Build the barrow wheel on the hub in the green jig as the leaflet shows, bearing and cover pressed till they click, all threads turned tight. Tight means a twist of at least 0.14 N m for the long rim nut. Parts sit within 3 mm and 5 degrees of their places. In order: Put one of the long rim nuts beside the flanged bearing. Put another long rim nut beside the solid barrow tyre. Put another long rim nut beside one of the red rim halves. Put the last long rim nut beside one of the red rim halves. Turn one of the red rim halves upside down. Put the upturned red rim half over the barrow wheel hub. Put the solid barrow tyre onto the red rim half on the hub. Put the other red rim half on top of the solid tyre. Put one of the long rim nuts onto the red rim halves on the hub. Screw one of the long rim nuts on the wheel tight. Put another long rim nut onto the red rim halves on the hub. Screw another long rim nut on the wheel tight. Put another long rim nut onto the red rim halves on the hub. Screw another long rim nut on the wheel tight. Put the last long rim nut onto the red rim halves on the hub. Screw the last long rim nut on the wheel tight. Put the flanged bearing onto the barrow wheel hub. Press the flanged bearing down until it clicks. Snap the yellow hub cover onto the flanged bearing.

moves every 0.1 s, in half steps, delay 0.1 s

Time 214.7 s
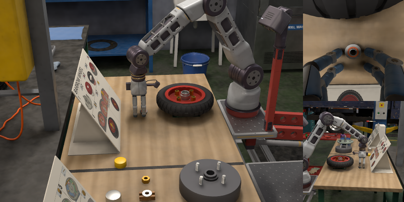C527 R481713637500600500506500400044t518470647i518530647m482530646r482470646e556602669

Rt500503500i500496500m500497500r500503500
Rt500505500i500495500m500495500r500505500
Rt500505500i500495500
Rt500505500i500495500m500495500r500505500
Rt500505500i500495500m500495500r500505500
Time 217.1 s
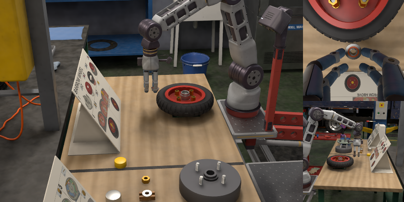C527 R496685638500600500506500400031t518477647i518523647m482520646r482480646e575593676

R612496513
R594506510
R569510508
R537508505
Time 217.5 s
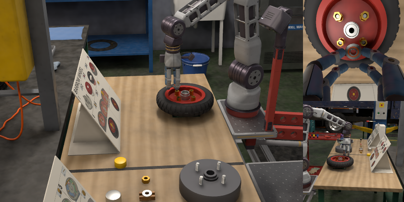C527 R518684641499600500506500400031t518477647i518523647m482520646r482480646e594588684

hold
hold
hold
R514510502500500496500
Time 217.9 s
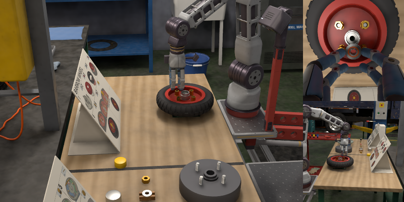C527 R521685641500600500506500400031t518477647i518523647m482520646r482480646e597588686

R526520505499500493500
R524520506501500494500
R514516504502500496500
R508514501
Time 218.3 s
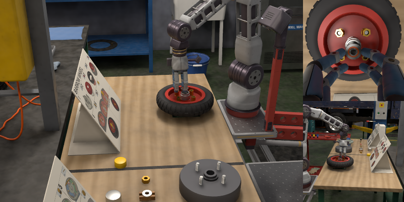C527 R525688642504600500506500400031t518477647i518523647m482520646r482480646e598588686

R503510499
R500510500
R500510500
hold
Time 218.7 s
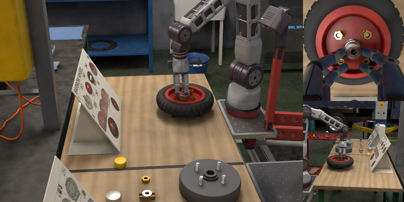C527 R526691642504600501506500400031t518477647i518523647m482520646r482480646e597588686

R500502500
hold
hold
Rt500502500i500498500
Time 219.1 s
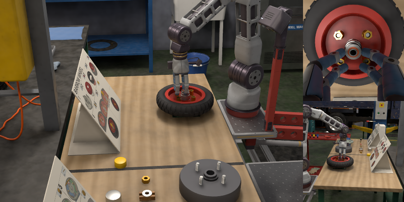C527 R526691642504600501506500400031t518477647i518523647m482520646r482480646e597588685

Rt500500499i500500501
Rt500499500i500501500m500501500r500499500
hold
Rt500499500i500501499m500502500r500498500
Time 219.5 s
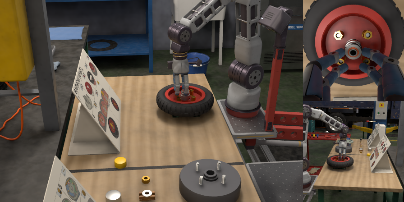C527 R526691642504600501506500400033t518476646i518524647m482520646r482480646e597588685

Rt500499500i500502500m500502500r500498500
Rt500496500i500504500m500505500r500495500
Rm500505500r500495500
Rm500505501r500495501
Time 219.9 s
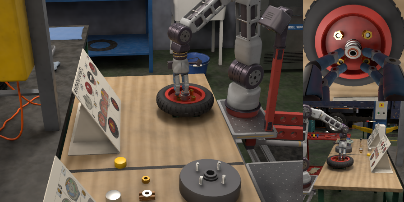C527 R526691642504600501506500400038t518473647i518526647m482523646r482477646e597588685

Rr500496501
Rm500502501
Rm500502500
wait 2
R504490500499500502500
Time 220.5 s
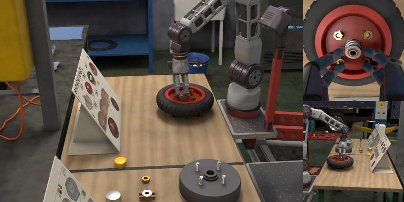C527 R526691642504600501506500400041t518471647i518528647m482528647r482472647e597588685

R509480499498500504500
R509476499499500506500
R506478501
R504486500499500502500
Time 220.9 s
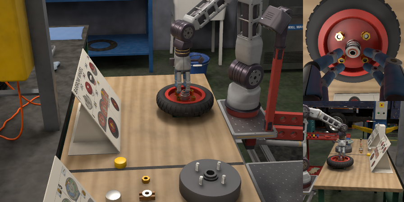C527 R527688642501600500506500400041t518471647i518528647m482529646r482472647e600587687

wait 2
Rt500502500i500498500m500498500r500502500
Rt500505500i500495500m500495500r500505500
Rt500505500
Rt500505500i500495500m500495500r500505500
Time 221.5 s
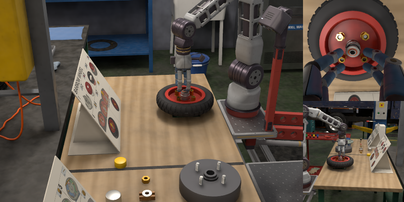C527 R528686642501600500506500400040t518472647i518528647m482528646r482473647e602587688

Rt500505500i500495500m500495500r500505500
Rt500505500i500495500m500495500r500505500
Rt500505500i500495500m500495500r500505500
Rt500505500i500495500m500495500r500505500
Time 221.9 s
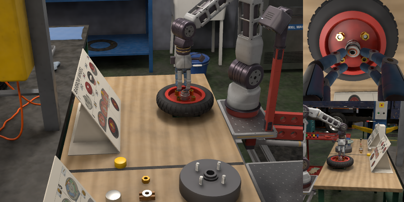C527 R528686642501600500506500400025t519480647i518521647m482521646r482480647e602587688

Rt500505500i500495500m500495500r500505500
Rt500505500i500495500m500495500r500505500
Rt500505500i500494500m500495500r500505500
Rt500505500i500494500m500495500r500505500
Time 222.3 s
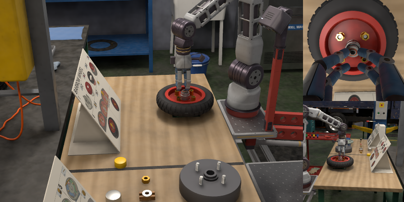C527 R528686642501600500506500400015t519485647i518516647m482516647r482485647e602587688

Rt500505500i500494500m500495500r500505500
Rt500505500i500494500m500495500r500505500
Rt500505500i500494500m500495500r500505500
Rt500504500m500495500r500505500
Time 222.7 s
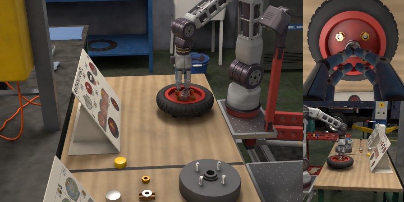C527 R528686642501600500506500400001t519492647i518509647m482510647r482491647e602587688

Rt500501499i500497499m500498499r500502499
R500506500t500505498i500492497m500494498r500506498
R500512500r500507497
R500514500m500494498
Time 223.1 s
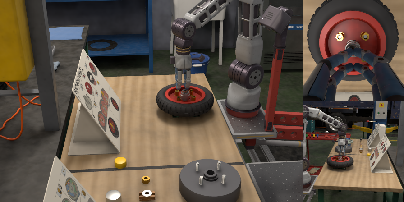C527 R528687642501600500506500400000t519493647i518506647m482507647r482494647e602587688

R500512500t500505498i500493497
R500512500
R500512500
R500502500t500504498m500495498r500505498
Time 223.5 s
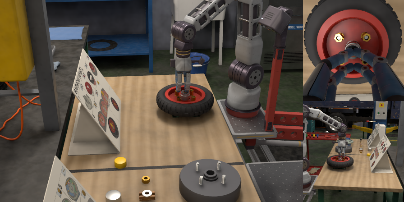C527 R528689642501600500506500400000t519494647i518506647m482507647r482494647e601587687

R500496500t500516492i500477487m500478488r500522488
R495496502t500527483i500462473m500464474r500536474
R490498502t500533477i500455463m500457465r500543464
R491504501i500456463
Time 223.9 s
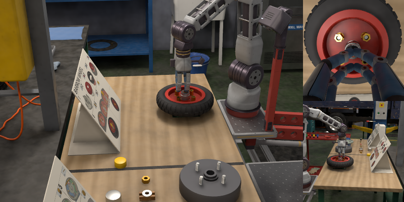C527 R527689642501600500506500400000t519495646i518505647m482505646r482496646e600587687

R496508500r500542465
R499512502
R500512500
R500516500
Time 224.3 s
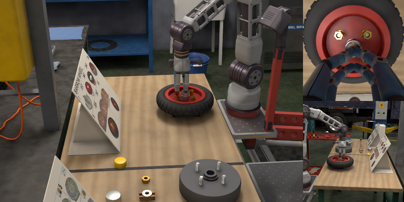C527 R526690642501600500506500400000t519496646i518505646m482505645r482496646e599587687

R500518500
R500522500
R502524501i500456464
hold
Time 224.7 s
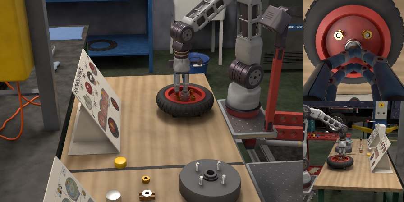C527 R526690642501600499506499400000t519497645i518505646m482505645r482496646e599587687

hold
R500506500
R498488499t500530479i500457465m500459467r500541466
R487472499t500521486i500467476m500469478r500531477
R477464499t500502497i500491493m500492494r500507494
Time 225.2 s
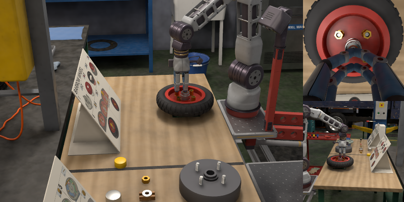C527 R526689642501600500506500400000t519496645i518505646m482505646r482496646e599588687

R480476500t500487501i500510500m500511501r500489501
Rt500487501i500513500m500513501r500487501
Ri500512502
hold
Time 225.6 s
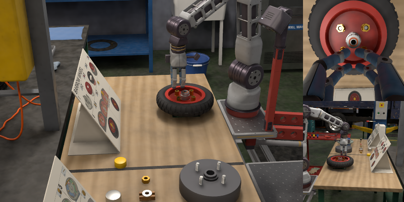C527 R523684642501600500506500400013t519485646i518513646m482514646r482487646e599588687

hold
B500508500
Ri500501500 B500522500
B500539500
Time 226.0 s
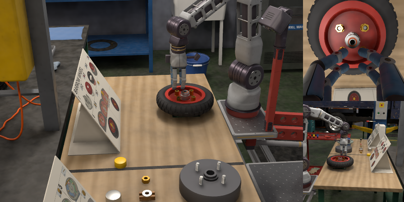C527 R523684641501600500506500400019t518482647i518517647m482518646r482482647e599587686

B500551499
B500557499
B500556499
B500551500
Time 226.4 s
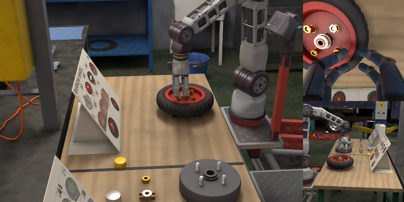C527 R524684619501600500506500400020t518482647i518518647m482518646r482482647e600587666

B500540500
B500526500
hold
hold
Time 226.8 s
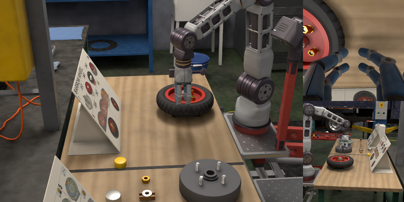C527 R525685603501600500506500400020t519482647i518518647m482518646r482482647e601587649

hold
hold
hold
R495502496500502500500r500499500
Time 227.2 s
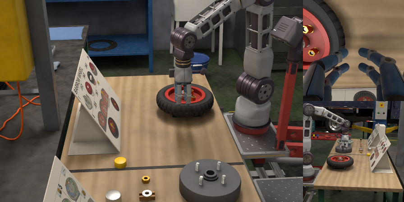C527 R525684604501600500506500400020t519482647i518518647m482518646r482482647e601587649

R477508477500516500500t500496500i500504500m500504500r500496500
R452516454500532500500t500493500i500507500m500507500r500492500
R429524431500546500500t500490500i500510500m500510500r500490500
R414530416500558500500t500489500i500512500m500511500r500488500
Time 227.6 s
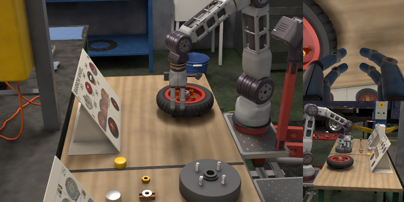C527 R518687597501600500490500401029t518477647i518522647m482522646r482478647e595588645

R405532407500564500500t500491500i500510500m500510500r500491500
R404532405500564500500r500494500
R404532405499564502500
R402532404499566502500m500501500
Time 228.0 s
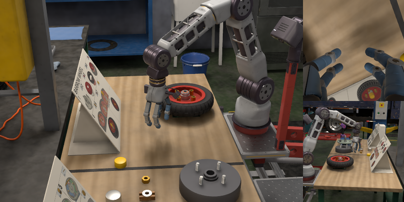C527 R498693578501600500447501415050t518467647i518533647m482533647r482468647e574596629

R401532406499566502500
R403534407499564502500
R409530411499560502500
R417528419499554502500
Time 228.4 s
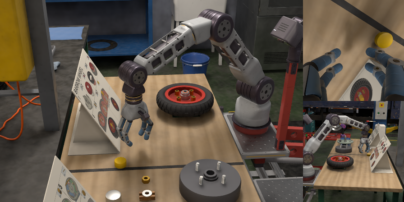C527 R478700558501600501414501449051t518467647i518534647m482533646r482467647e554612613

R437522438498542504500
R457516458499530502500
R477504477499516502500
hold
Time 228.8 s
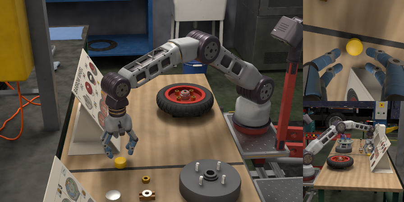C527 R465705547501600501403501476051t518467647i518534647m482533646r482467647e542628603

R500498500
hold
R499502502
R500514504
